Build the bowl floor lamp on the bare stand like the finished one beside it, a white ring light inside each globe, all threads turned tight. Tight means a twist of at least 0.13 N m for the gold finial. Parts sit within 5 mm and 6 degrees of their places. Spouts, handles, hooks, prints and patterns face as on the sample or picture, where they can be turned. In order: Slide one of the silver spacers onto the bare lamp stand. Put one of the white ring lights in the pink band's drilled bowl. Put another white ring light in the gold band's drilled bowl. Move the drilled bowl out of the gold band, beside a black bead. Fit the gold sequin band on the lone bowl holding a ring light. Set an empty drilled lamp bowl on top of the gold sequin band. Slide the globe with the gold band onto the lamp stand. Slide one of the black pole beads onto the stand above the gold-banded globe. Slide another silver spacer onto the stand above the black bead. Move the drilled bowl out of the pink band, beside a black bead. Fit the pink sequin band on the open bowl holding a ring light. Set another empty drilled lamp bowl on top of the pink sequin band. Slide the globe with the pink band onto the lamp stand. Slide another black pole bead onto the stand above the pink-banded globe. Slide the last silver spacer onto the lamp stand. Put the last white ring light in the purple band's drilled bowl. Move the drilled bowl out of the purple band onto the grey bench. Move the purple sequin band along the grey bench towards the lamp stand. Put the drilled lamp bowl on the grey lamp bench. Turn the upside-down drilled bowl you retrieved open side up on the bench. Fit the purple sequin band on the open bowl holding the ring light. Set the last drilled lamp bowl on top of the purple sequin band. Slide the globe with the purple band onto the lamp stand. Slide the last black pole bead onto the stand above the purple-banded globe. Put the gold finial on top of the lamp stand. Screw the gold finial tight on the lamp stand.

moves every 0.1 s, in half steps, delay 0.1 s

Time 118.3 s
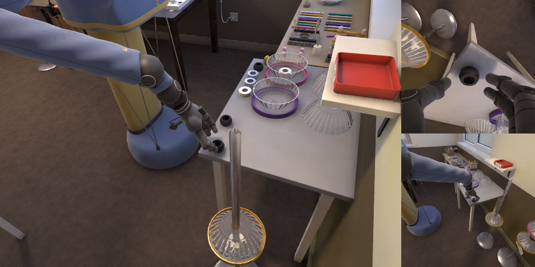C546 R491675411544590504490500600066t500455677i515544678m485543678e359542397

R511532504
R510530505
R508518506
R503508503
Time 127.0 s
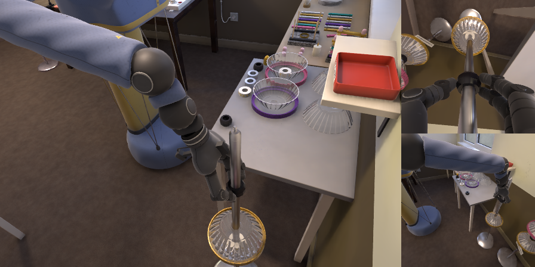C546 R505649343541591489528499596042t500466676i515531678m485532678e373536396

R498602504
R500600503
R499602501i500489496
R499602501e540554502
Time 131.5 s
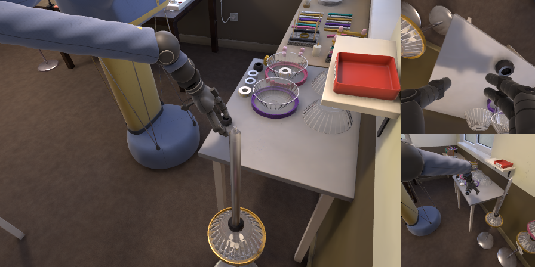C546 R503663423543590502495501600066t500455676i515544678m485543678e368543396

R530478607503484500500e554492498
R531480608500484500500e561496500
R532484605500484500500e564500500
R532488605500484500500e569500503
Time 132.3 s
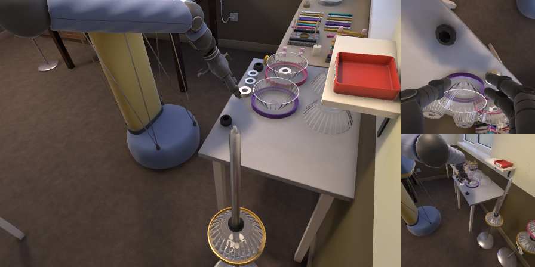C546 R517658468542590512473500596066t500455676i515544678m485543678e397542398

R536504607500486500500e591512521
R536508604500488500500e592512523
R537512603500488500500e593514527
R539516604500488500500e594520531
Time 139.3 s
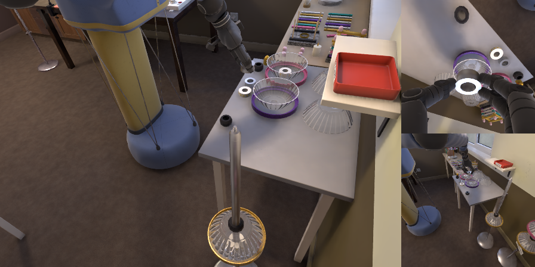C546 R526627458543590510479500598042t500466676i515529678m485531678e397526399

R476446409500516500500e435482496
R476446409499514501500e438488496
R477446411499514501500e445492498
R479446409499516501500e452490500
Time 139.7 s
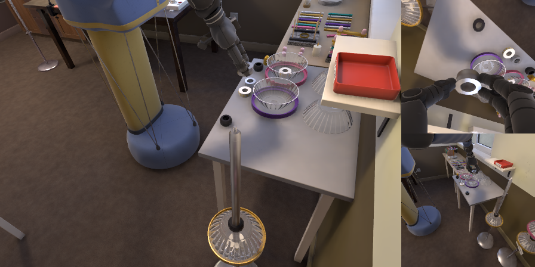C546 R521616437544590505489499599042t500466676i515529678m485531678e383523398

R477448408499516501500e452492500
R477448408497514500500e456492501
R476448409499514499500e463492503
R476448409500514500500
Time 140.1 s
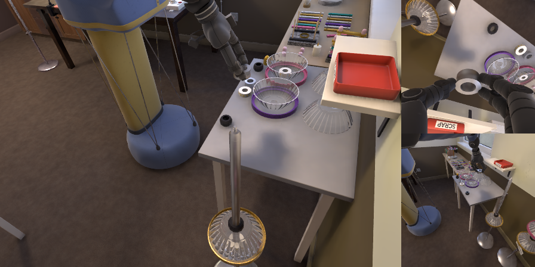C546 R516606417544590500500500600042t500466676i515529678m485531678e373521398

R477448408499514501500
R479448407499514501500
R480450408499514501500
R479450409497514500500e484488503
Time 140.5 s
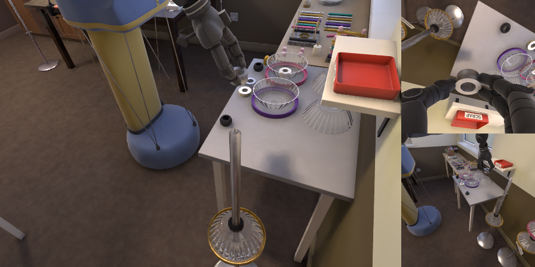C546 R512595396544590496510499599042t500466676i515529678m485531678e366519398

R479450407497512500500e490484504
R479450407497512500500
R480454405499512501500
R482456404499510501500
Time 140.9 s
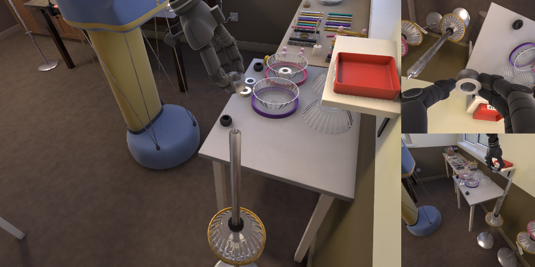C546 R507585376543590492519500598042t500466676i515529678m485531678e364516399

R483460403499510501500
R487464407499510499500e520486501
R494474420
R500486436497504500500
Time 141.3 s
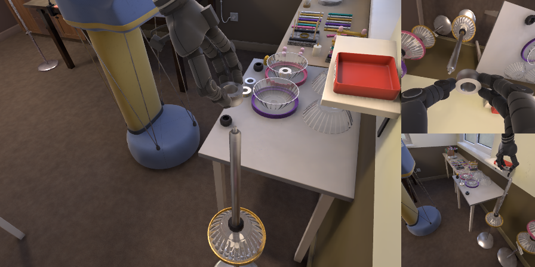C546 R504578354542590490526499597042t500466676i515529678m485531678e366514399

R504502459
R508508479497504500500
R505506493
hold
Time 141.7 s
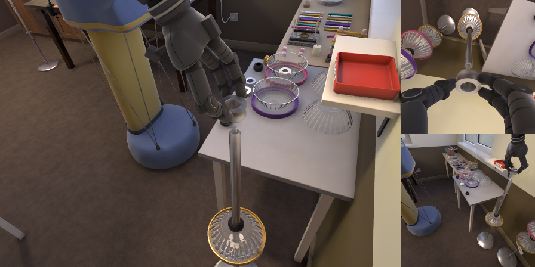C546 R505578343542590488528499596042t500466676i515529678m485531678e370513399

hold
hold
R501496504
hold
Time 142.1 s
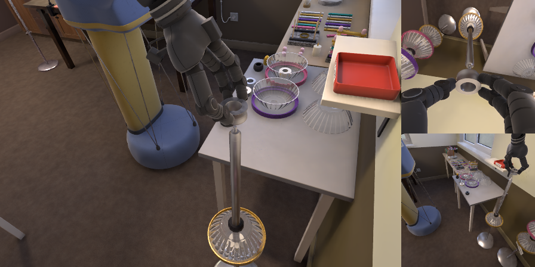C546 R505578343542590487528500596042t500466676i515529678m485531678e370513399

R501496504
hold
hold
hold
R501506507
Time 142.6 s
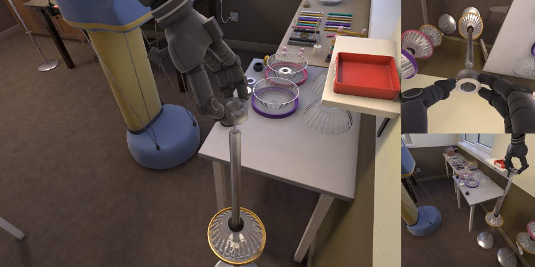C546 R505578343542590487528500596042t500466676i515529678m485531678e370513399

R504520507500500497500
R502536506
R497544503
R497538503
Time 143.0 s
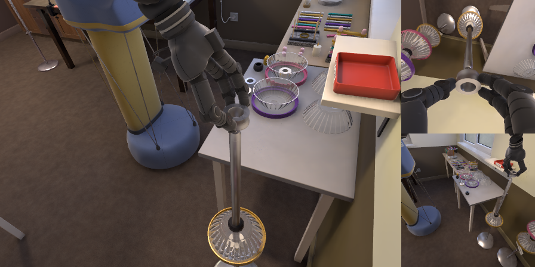C546 R506584344543589488528500596042t500466676i515529678m485531678e370516399

R498526504
R500518506e501506499
R498518504
R500524503
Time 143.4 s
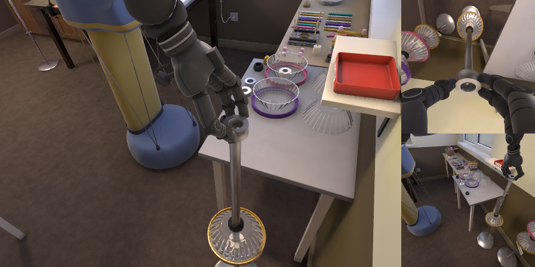C546 R506591344543589488528500596042t500466676i515529678m485531678e368518398

R500538503
R500554503
R500570503
R500586503e502532496
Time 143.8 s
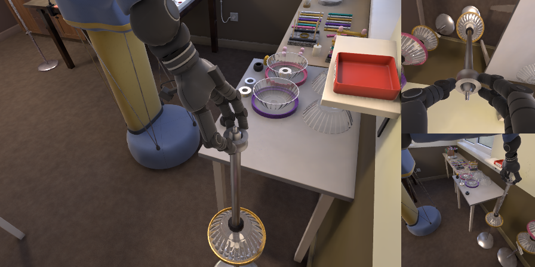C546 R506601344543589488528500596042t500466676i515529678m485531678e368521398

R500598506e504532496
R500602506
R500604503
R500604503
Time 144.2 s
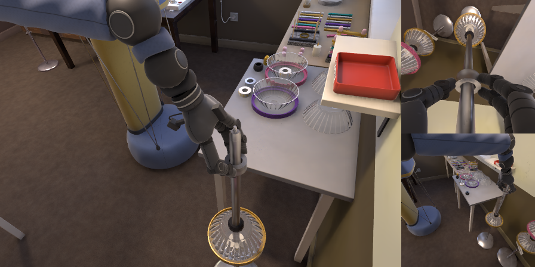C546 R506623344543589488528500596042t500466676i515529678m485531678e369528397

R498604504
R500604503e519542497
R500604503e526536499
R501602504
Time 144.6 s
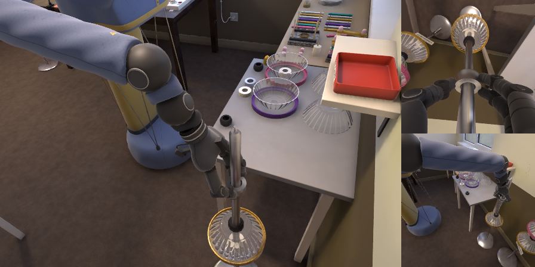C546 R506646344543589488528499596042t500466676i515529678m485531678e371537396

R500604506
R500604503
R501602501
R501600504e535548504
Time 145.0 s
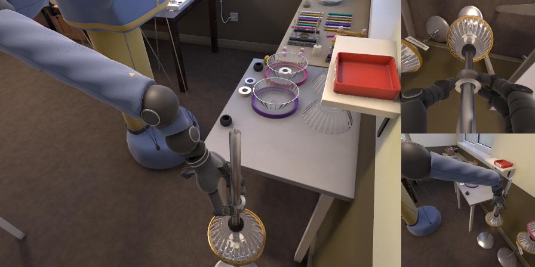C546 R506669344543589488528499596042t500466676i515529678m485531678e376545396

R501594504e538548504
R500576503e535542504
R500556503
R500532503
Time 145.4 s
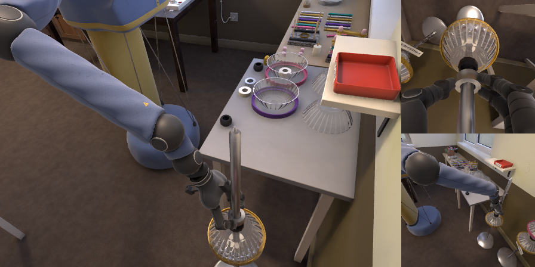C546 R505689344543589488528499596042t500466676i515529678m485531678e382554397

R501520504t500511497i500492498m500493498
Rt500504499i500497499m500498499
Rt500499500i500501500m500501500
Rt500498500i500502500m500502500
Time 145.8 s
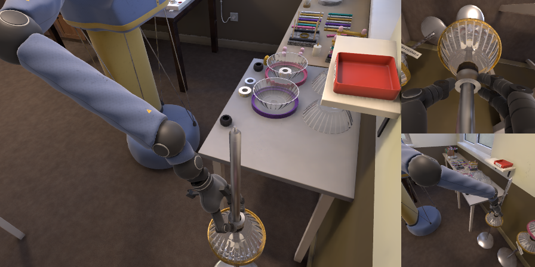C546 R505693344544589488528499596043t500465676i515529678m485531678e384557397

R500498503t500497500i500504500m500504500
Rt500496500i500505500m500505500
Rt500491500i500513500m500509500
Rt500493500i500510500
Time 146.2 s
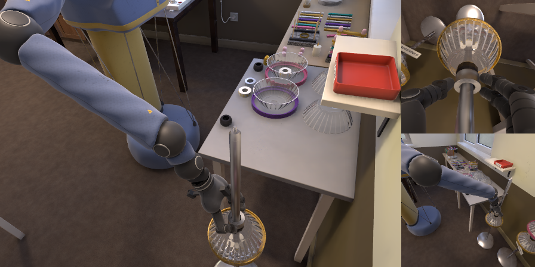C546 R506693344544589488528499596051t500461676i515533678m485535678e384557397

Rt500496500m500506500
hold
Rt500501500
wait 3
R499496501
R497496500
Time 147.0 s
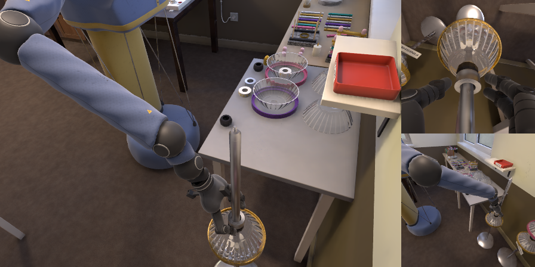C546 R506693344543589488528499596064t500456676i515542678m485542678e384557397

hold
hold
hold
R487492506
R474490510t500504500i500496500m500496500
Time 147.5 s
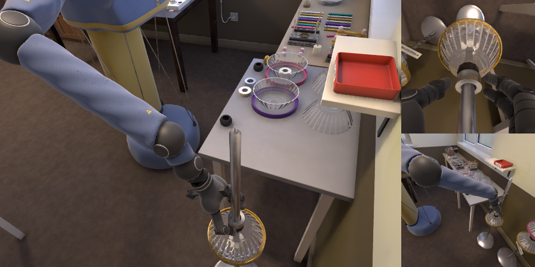C546 R505693344544589488528499596064t500456676i515542678m485542678e384557397

R455486516t500512500i500488500m500488500
R445484519
R452486518500498500500t500512500i500488500m500489500
R469486519i500494500
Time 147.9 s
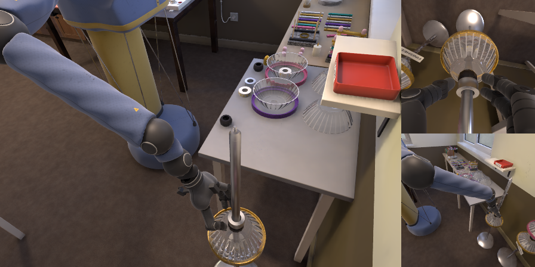C546 R497691346543589487529500596046t500465676i515533678m485534678e374555397

R482482531500494503500t500504499i500498500m500498500
R490474546498490504500t500502500i500498500m500498500
R500464567498486504500t500504500i500496500m500496500e489478499
R510458584497484505500
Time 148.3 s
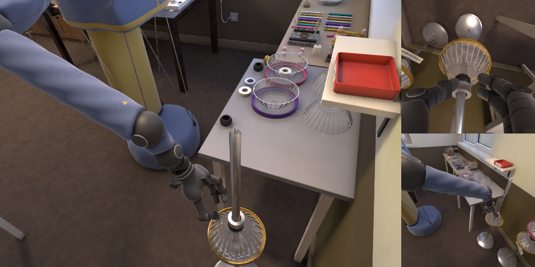C546 R492688352543590488524501597034t500472676i515528678m485529678e367553397

R524454594497478505500m500496500
R531458598497476508500t500504499i500496499m500497499
R534460598497474508500t500500501i500499500m500499500e527482497
R539460599494472508500t500504499i500497499m500498499e540478497
